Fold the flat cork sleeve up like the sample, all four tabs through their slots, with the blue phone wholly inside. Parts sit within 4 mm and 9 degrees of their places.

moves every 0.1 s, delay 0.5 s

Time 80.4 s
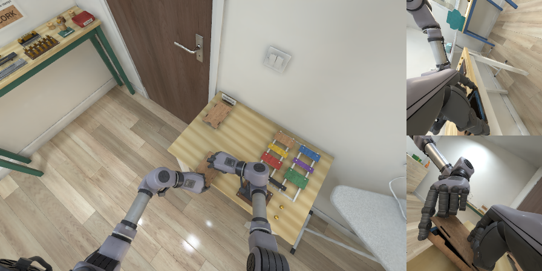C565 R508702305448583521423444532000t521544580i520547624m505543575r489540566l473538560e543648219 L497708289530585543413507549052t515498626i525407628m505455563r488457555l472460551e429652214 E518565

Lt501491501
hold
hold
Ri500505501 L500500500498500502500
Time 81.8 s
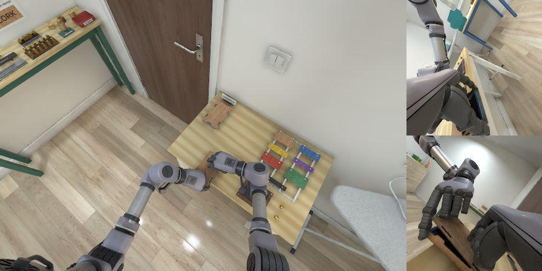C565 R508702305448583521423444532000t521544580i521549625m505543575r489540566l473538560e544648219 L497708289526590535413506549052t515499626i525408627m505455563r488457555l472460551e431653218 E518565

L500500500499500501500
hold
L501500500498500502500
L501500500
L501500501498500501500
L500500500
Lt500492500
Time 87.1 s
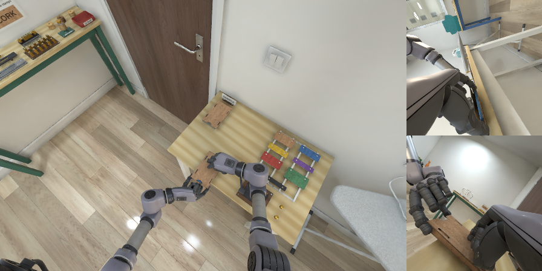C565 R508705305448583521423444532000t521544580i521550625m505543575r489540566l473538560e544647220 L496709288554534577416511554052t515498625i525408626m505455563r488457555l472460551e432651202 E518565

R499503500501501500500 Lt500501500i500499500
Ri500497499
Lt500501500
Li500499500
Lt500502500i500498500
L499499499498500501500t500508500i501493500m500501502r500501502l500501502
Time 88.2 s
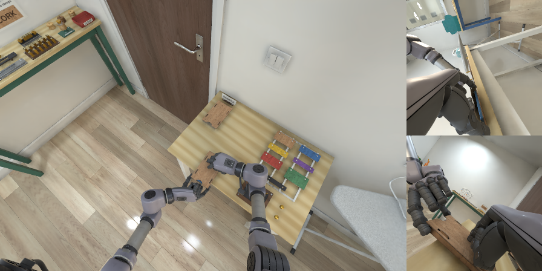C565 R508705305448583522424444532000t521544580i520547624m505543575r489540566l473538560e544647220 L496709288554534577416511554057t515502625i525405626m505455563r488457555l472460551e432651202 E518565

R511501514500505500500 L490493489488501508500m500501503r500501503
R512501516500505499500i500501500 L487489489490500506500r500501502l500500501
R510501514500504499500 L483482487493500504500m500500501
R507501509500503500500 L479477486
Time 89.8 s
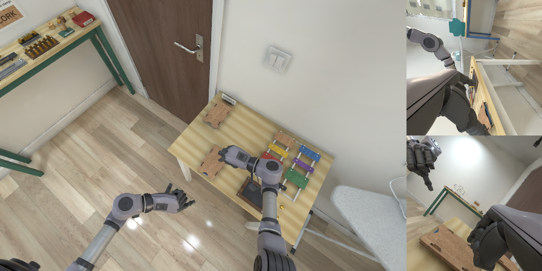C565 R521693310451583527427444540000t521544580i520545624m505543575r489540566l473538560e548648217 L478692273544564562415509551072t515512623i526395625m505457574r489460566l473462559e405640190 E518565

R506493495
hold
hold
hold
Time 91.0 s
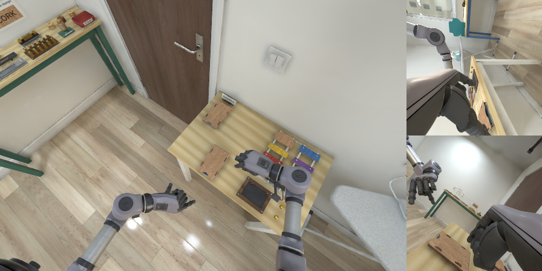C565 R535679299451583527427444540000t521544580i520545624m505543575r489540566l473538560e558651205 L479692273544564563415509551072t515512623i526395625m505457574r489460566l473462559e405640190 E518565

hold
hold
hold
hold
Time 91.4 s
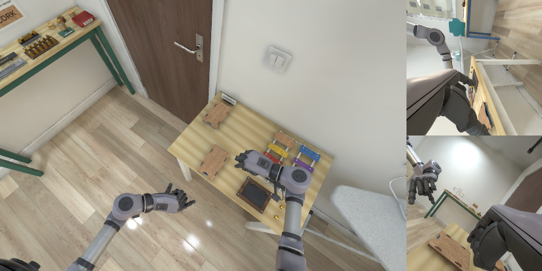C565 R535679299451583527427444540000t521544580i520545624m505543575r489540566l473538560e558651205 L479692273544564563415509551072t515512623i526395625m505457574r489460566l473462559e405640190 E518565

done
